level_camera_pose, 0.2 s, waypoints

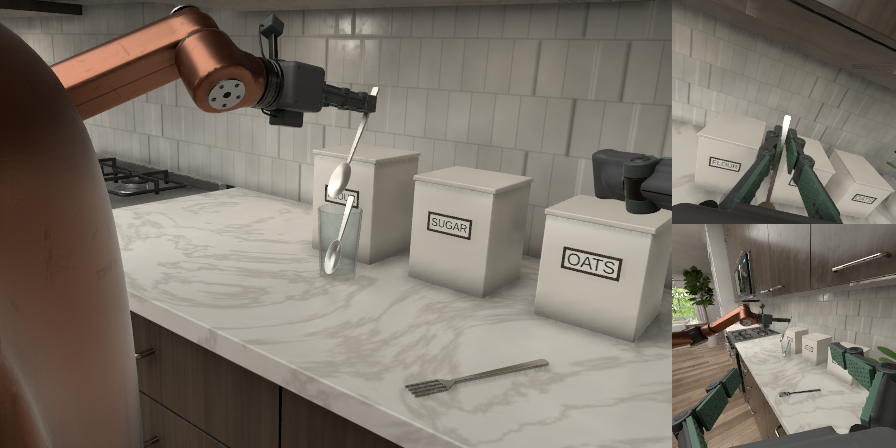R 217 39 356, -32 7 94, 92 -21 33, 138. L 40 63 941, 70 15 70, 71 -8 -70, 9. Camera 352, 1 26 96, 100 -4 0
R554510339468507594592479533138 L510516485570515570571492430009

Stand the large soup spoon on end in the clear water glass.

L507515491575498566566496425000
